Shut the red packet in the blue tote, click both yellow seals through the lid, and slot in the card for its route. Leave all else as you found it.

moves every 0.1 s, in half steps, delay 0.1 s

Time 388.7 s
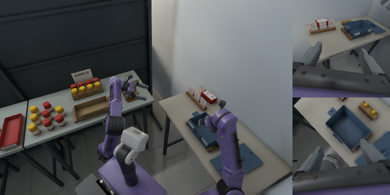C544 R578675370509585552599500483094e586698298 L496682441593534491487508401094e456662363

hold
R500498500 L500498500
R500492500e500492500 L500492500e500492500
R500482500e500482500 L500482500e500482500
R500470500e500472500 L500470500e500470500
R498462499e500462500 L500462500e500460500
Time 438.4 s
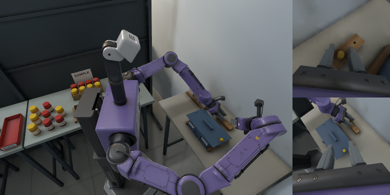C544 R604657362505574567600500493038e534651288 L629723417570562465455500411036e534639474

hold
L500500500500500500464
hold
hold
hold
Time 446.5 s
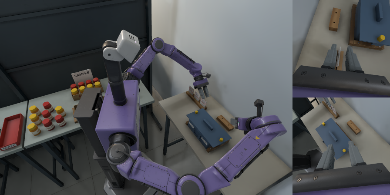C544 R604657362505574567600500493038e534651288 L601706449531567432409500458026e513624491

L500534500
hold
L500508500
hold
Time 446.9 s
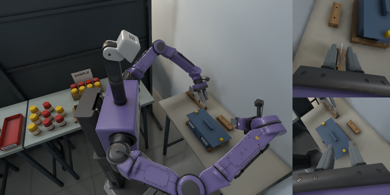C544 R604657362505574567600500493038e534651288 L601712449531567432409500458026e515628492

L500500500500500500474
hold
hold
hold
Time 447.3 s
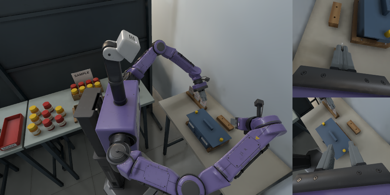C544 R604657362505574567600500493038e534651288 L601712449531567432409500458002e516628492

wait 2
L500494500
L500488500
L500474500
L498462499
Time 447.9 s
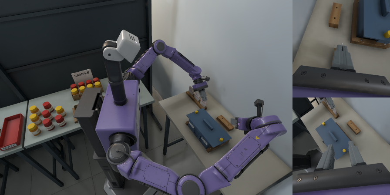C544 R604657362505574567600500493038e534651288 L601711449531567432409500458002e515627491

L498444499
L498432499e478468497
L498420496e474464495
L497416491e474462492
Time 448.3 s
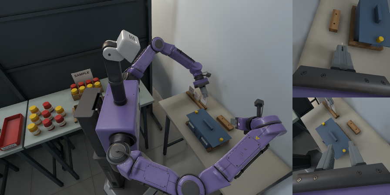C544 R604657362505574567600500493038e534651288 L601700449531567432409500458002e511621491

L490422475e474458488
L481434452e475456484
L468452424e475456479
L461466403e478458476
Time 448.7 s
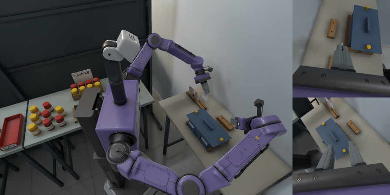C544 R604657362505574567600500493038e534651288 L599688444531567432409500458002e508615489

L453476388e481460471
L452482380e486462467
L450484379e490464465
L450486379e494468462
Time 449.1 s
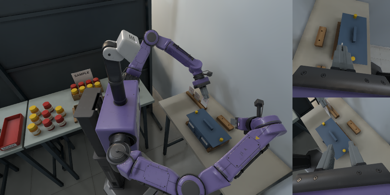C544 R604657362505574567600500493038e534651288 L590684422531567433409500458002e504606483

L450492379e499472461
L452498380e506478458
L451510382e515484459
L453518386e523492460
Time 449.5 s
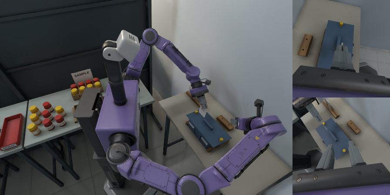C544 R604657362505574567600500493038e534651288 L583683403531567433409500458002e503602477

L459530399e531502468
L467536419e538512475
L480540446e537520488
L491540470e534524499
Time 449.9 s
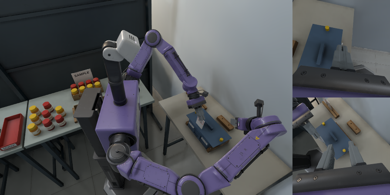C544 R604657362505574567600500493038e534651288 L576688386531567433409500458002e508602470

L496536488e529526507
L499532497e522522510
L500524500e516518508
L500516500e511512505
